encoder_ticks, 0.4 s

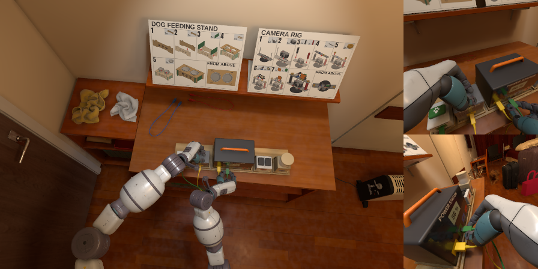R joints 52 13 7 116 -40 -102 109, 708 -523 809, 66 -35 -66, -49 -87 -3, 3, tips 22 41 153, 25 72 155, 9 56 79. L joints 122 -5 -87 63 75 -49 54, 819 -417 885, -20 -38 -90, -90 45 1, 1, tips 22 -43 153, 24 -75 155, 9 -54 93. Torso joints 292. Base. Camera 443 -276 2181, 36 -13 -93, -32 -95 1
2643,2201,2127,3369,1592,887,3285,3,22,41,153,25,72,155,9,56,79,3436,1987,1055,2759,2902,1496,2662,1,22,-43,153,24,-75,155,9,-54,93,292,0,0,2048

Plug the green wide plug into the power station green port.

2645,2201,2128,3362,1593,891,3286,0,25,67,144,29,46,144,9,55,80,3430,1986,1049,2758,2894,1502,2664,10,14,-34,154,24,-75,155,9,-54,93,292,0,0,2048
